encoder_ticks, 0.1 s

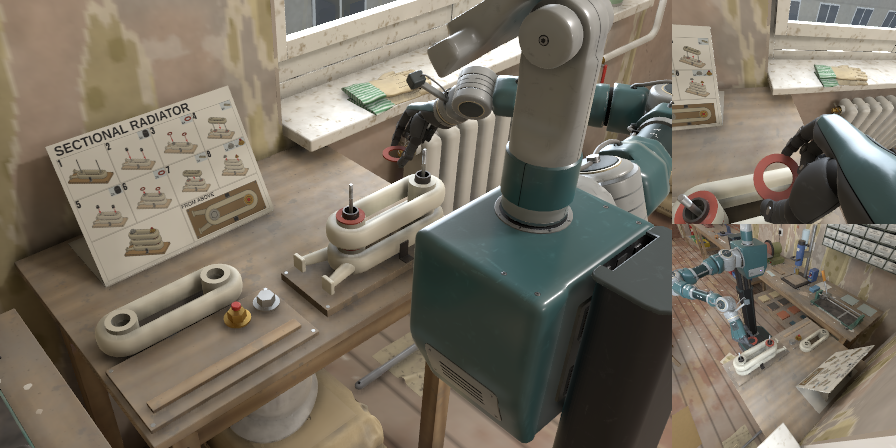R joints 67 80 -71 111 57 -50 82, 566 -322 229, 25 40 -88, 85 -53 0, 35, tips 15 10 124, 14 77 125, 7 44 66, -10 41 60, -21 41 54. Torso joints 732. Base. Camera -291 550 941, 62 -52 -59, -65 -76 -1
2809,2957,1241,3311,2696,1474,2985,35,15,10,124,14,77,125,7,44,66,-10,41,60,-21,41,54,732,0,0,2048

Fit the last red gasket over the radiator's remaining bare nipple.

2795,2989,1248,3245,2753,1525,2905,21,15,16,124,15,70,125,7,44,67,-10,41,59,-20,40,55,732,0,0,2048
